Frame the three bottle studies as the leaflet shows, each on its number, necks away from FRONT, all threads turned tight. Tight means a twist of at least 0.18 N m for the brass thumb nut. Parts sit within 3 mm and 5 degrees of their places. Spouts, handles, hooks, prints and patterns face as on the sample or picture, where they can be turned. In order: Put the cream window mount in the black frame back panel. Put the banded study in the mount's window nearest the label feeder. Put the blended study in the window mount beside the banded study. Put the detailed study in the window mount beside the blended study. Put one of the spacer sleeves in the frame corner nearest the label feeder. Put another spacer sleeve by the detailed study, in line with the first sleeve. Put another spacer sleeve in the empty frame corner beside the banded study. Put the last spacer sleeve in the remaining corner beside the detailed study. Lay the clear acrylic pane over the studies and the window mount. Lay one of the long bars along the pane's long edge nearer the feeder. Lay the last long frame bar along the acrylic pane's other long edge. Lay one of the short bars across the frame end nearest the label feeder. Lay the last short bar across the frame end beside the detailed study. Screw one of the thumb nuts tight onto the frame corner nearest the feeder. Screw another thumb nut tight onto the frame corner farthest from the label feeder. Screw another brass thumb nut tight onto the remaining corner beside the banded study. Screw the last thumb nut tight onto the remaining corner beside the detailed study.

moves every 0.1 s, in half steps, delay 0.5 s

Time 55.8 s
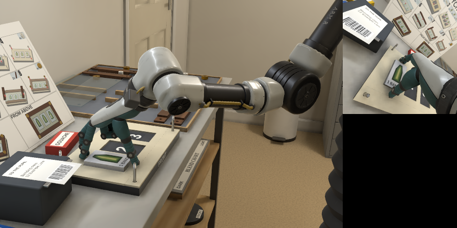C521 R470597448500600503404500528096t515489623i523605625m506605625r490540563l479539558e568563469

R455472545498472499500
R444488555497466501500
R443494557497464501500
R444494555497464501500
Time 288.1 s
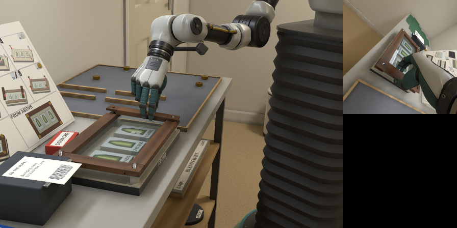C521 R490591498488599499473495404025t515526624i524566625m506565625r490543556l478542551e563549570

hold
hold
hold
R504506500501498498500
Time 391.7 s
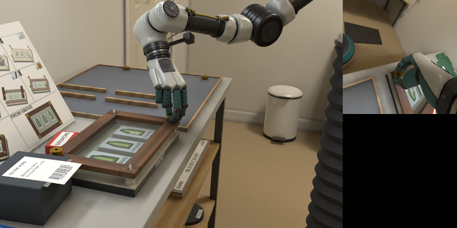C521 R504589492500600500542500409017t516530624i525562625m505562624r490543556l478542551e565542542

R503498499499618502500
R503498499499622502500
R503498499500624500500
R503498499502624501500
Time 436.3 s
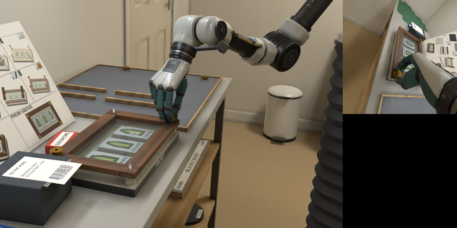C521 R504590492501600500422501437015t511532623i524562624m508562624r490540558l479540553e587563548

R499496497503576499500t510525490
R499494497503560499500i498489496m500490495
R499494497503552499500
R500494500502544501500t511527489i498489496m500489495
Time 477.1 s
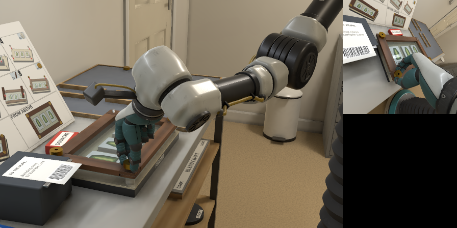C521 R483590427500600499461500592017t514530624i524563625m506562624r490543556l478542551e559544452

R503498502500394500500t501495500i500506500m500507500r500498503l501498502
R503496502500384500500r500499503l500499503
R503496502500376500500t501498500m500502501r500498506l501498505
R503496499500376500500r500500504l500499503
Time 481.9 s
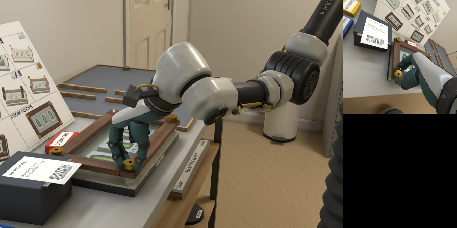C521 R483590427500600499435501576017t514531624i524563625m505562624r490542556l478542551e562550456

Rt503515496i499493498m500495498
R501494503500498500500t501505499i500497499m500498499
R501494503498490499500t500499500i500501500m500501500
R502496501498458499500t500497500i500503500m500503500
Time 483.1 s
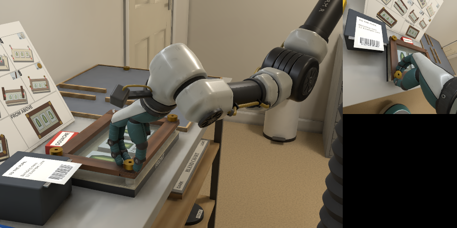C521 R483590428501600499413501549031t514524624i524569625m506569625r490542558l478540553e566558466

R503496499498382499500
R502496501498386499500r500500502l500500502
R503496499498390499500r500499501l501500501
R503496499498394499500r500499501l501500501
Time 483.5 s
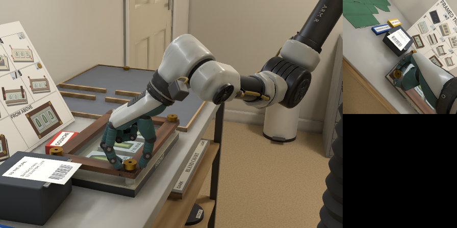C521 R483590428501600501402501479031t515524624i524570625m506570625r490542563l478540556e565563486

R501494498499398497500
R500496500499400497500
R500494500499402497500
R503496499498410499500
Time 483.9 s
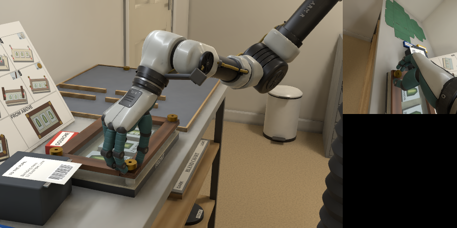C521 R483590428500600501447501415031t515524624i524570625m506570625r490541565l478540559e554556499

R505494499498440499500
hold
hold
hold
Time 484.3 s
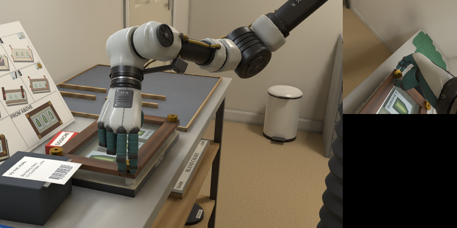C521 R483590428500600501521501402031t515524624i524570625m506570625r490540566l479540559e543546490

hold
Rt500505500i500496500m501496500
R503496499500502500500
Ri500496500m500495500
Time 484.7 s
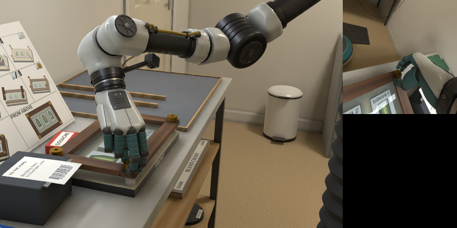C521 R483590427501600500546500411031t515524624i524570625m506570625r490540566l479540559e540540482

R504496500499504502500t500504500i500496500m500495500
R504496500501510503500t500504499i500498500m500498500
R503498502502520501500t502520493i499491497m500492496r500500498l500500499
R502498501502550501500t504534485i498484494m499485493r500500497l500500497
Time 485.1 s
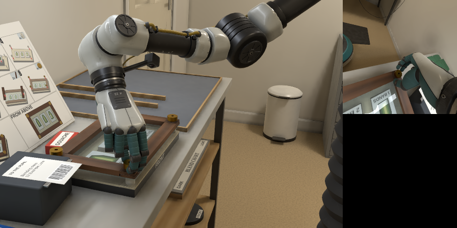C521 R483590428501600500546500411027t515526624i524568625m506568625r490540566l479540559e540540482

R502496501500580500500t505536483i497482493m499483492
R504494500499598502500i497481493r500500497l501501498
R504496500497604501500t506533485i497482494r500500497l501501498
R503496499500606500500t506531486i497483494m499485493l501501498
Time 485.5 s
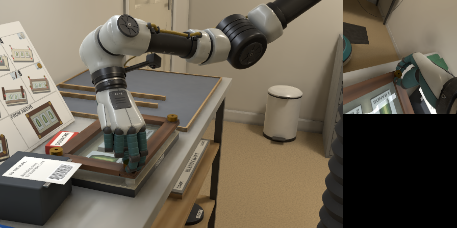C521 R483590428500600501539501408019t515530624i524564625m507564625r490540565l479540559e541542484

R503496499500606500500t506528489i497486495m499487495r500500497l500500498
R504496498500612500500t505522492i497489496m499490496l500500498
R503496499500616500500t504519494i498490497m499492497r500501497l500500498
R501496498500618500500t503516495i498491498m499494498l500501498
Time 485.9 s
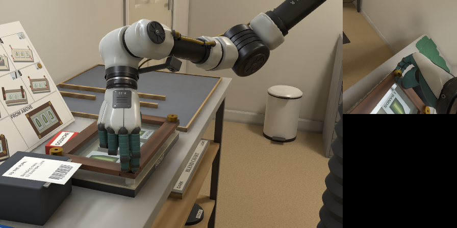C521 R483590428500600501490501401016t514532623i525563625m507563624r490540562l479540556e549552498

R501496498502620501500t503515496i499491498
R501496498502622501500i499492497m500495498r499501499l500501499
R500496500503622499500t503515495i499493497m500496498r499501499
R500496500503620499500t502514496i498494498m500497499l500500499
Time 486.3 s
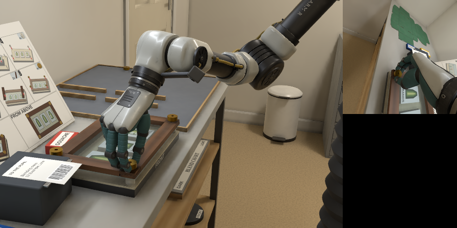C521 R483590428501600500426500433017t515532624i524564625m506563624r490540559l479541553e560561494

R500496500503620499500r500501499
R502496501503616499500t503521493i498491498m500494498
R502496501503612499500t504522492i499490497m500493497r500501499
R502494501503586499500t505521493i499491497
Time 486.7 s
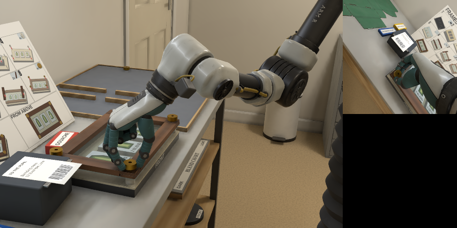C521 R483590428500600499400500507017t515530624i524563625m506562624r490542557l478542552e567562474

R502494504503548499500t505520493m500494497
R502494504501516498500t505519494
hold
hold
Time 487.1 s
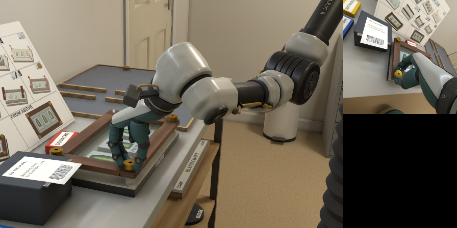C521 R483590427500600499435501576017t514530624i523563625m506562625r490542556l478542551e562550456

R501494503501498498500t504515495i499493498m500496498
R501496503501490498500t501505499i500498500m500499500
R501496503501458498500t500499500i500501500m500501500
R501496503500422500500t500497500i500503500m500503500
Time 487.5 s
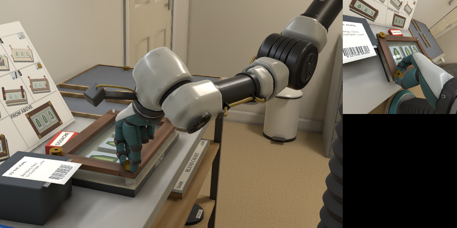C521 R483590427499600500460500592017t514530624i524563625m506562624r490543556l478542551e559544452

R503496502500394500500t500496500i500505500m500505500
R503496502500382500500t500495500i500505500m500507500r500498504l500499504
R503496502500378500500t500496500m500505501r500499504l500499503
R503496499500376500500t500498500i500502500r500498507l501498506
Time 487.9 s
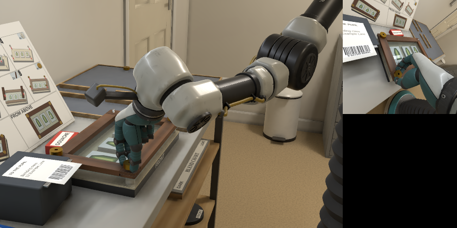C521 R483590427500600500451500587019t514529624i524564625m506563625r490543556l478542551e560547454

R503496499500376500500l500500503
R503496499500378500500r500500504l500500503
R503498499498378499500r500500502l500500502
R503496499498382499500t501501500r500500502
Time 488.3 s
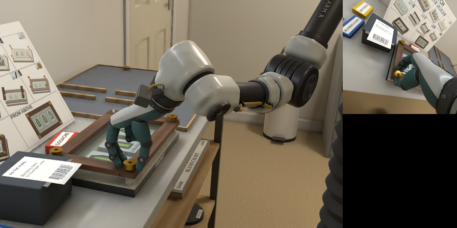C521 R483590428500600500405500531031t515524624i524569625m506570625r490541559l478541553e567560470

R503496499498386499500r500500502
R503496499498390499500l501500501
R503496499499394497500r500500501
R503494499499396497500
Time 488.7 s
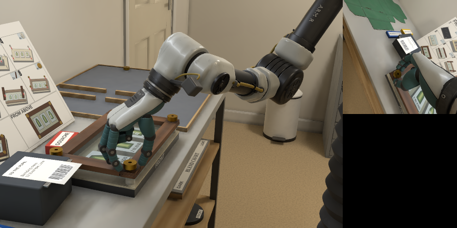C521 R483590428500600501419500442032t514523624i524570625m506570625r490540564l478540558e562562491

R502494501499398497500l500499501
R501494498499402497500
R503494499498410499500
R505494499498438499500
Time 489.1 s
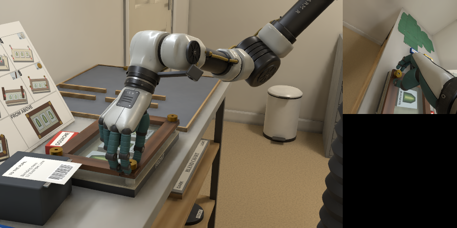C521 R483590428499600501470501405031t515524624i524570625m506570625r490541566l479540559e551554499

hold
hold
hold
hold
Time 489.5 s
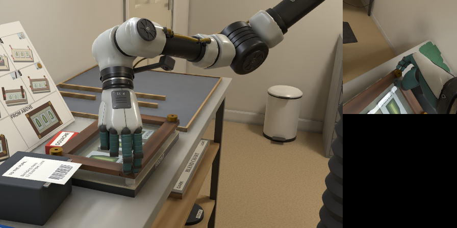C521 R483590428500600500541500409031t515524624i524570625m506570625r490540566l478539560e542543485

Rt500505500i500495500m500495500
R504496498500502500500
R503496499500504500500t500505500i500495500m500495500
R503496499500504500500t500504500i500496500m500496500
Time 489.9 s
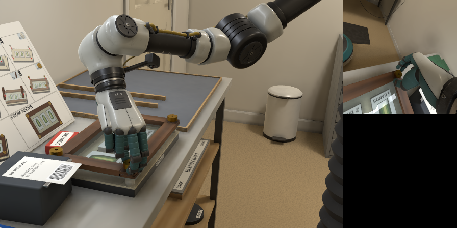C521 R483590428500600500546500411031t515524624i524570625m506570625r490540566l478539560e540540482

R502496501500508500500t501511497i499495499m500495498r500500499l501500499
R503498502500520500500t502526490i498487496m500488495r500500497l501500497
R503498502499550502500t504537482i497482492m499484491
R503496502499580502500t504532486i497483493m499486493r500500497l501500497
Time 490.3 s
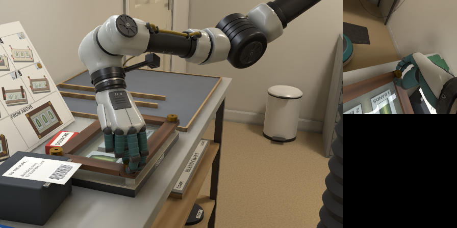C521 R483590428500600501545500411022t515528624i524565625m506565625r490540566l478539560e541541482

R504496500500598500500t505530487i497483494m500485494r500500497l501501497
R503496499500604500500t504527489m500487495r500500497
R503496499500606500500t504525490i498485495r500500497l500500498
R503496499500606500500t504522492i498487496m499490496r500500497l500500498
